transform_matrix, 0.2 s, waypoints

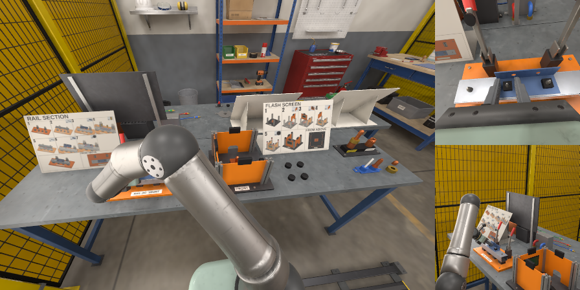R 493 451 96, 76 -2 -64, -3 -100 0, 27. Base. Camera 15 138 659, 74 -10 -67, -14 -99 0
matrix: 0.644 -0.031 0.765 0.493 -0.019 -1.000 -0.024 0.451 0.765 0.001 -0.644 0.096; gripper: 0.027
base: 0.000 0.000 0.000

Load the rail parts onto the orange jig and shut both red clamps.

matrix: 0.644 -0.031 0.764 0.494 -0.019 -1.000 -0.024 0.452 0.764 0.001 -0.645 0.120
